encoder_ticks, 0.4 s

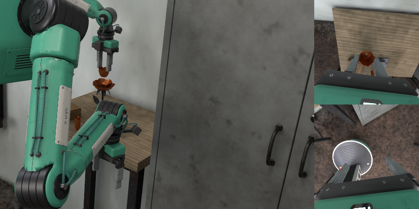R joints -26 29 -18 135 17 -100 33, 248 -246 54, 0 0 -100, 0 -100 0, 110. L joints 93 49 -114 101 -93 67 -118, 577 280 200, 1 -1 -100, 17 -98 1, 44. Torso joints 786. Camera -494 -1278 819, 62 69 -38, 77 -63 10
1755,2381,1845,3581,2239,916,2421,110,3103,2603,746,3196,992,2810,708,44,786

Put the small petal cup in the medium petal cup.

1755,2381,1844,3580,2239,917,2421,110,3162,2559,766,3298,1016,2859,686,34,787
